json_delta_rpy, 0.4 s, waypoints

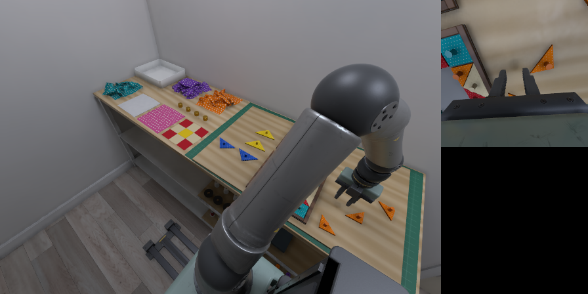R -164 -438 881, 0 0 -100, -99 13 0, 30. Base. Camera -18 87 1486, 43 -54 -72, -79 -62 0

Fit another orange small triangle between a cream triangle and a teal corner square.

{"arm": {"position": {"x": -69.8, "y": 8.1, "z": -10.4}, "rotation": {"roll": -0.2, "pitch": 0.3, "yaw": 8.9}}, "base": {"forward": -0.1, "left": 0.0, "turn_left": 0.0}}
